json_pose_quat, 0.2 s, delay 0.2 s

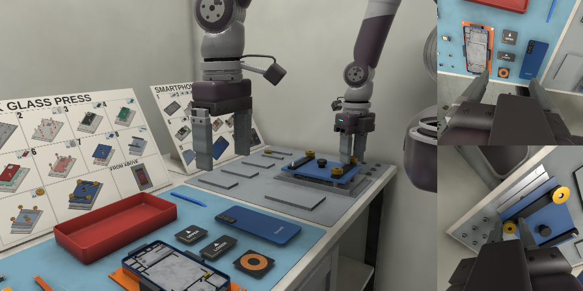R 318 -158 62, 1 1 -100, 43 90 1, 36. L 369 308 175, 1 0 -100, 2 -100 0, 88. Base. Camera 38 686 322, 65 -72 -25, -75 -66 -4
{"right": {"position": [0.318, -0.158, 0.062], "rotation": [0.005, 0.218, 0.976, 0.004], "gripper": 0.036}, "left": {"position": [0.369, 0.308, 0.175], "rotation": [0.000, 1.000, 0.010, 0.004], "gripper": 0.088}, "base": [0.000, 0.000, 0.000]}

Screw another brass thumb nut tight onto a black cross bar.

{"right": {"rotation": [0.004, 0.217, 0.976, 0.004], "gripper": 0.016}, "left": {"rotation": [0.001, 1.000, 0.010, 0.005]}}
